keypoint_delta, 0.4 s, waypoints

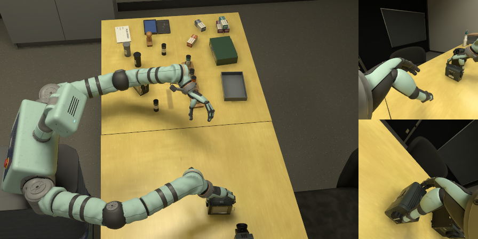R 177 1439 689, 6 100 -3, 100 -6 3, 81, tips 13 -2 106, 17 95 99, 3 94 104. L 109 1314 991, 1 74 -68, -95 21 22, 62, tips 13 -2 105, 17 -76 106, 3 -76 105. Camera 2258, 1 80 60, 100 -2 0

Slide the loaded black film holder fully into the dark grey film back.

R502501502510499503488500495t499518502i500493502m500485502 L501500499495501504503499499t500501500i500500500m500500500
